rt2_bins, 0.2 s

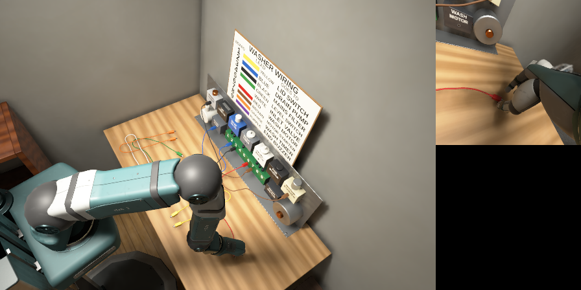R 424 -271 63, 14 9 -99, 61 -79 2, 15, tips 15 25 125, 15 68 126, 7 43 74. Base. Camera 110 -425 1134, 44 40 -80, 73 -68 7

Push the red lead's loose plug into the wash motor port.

0 136 124 117 118 143 154 216 128 128 128 128 128 128 128 128 128 128 128 128
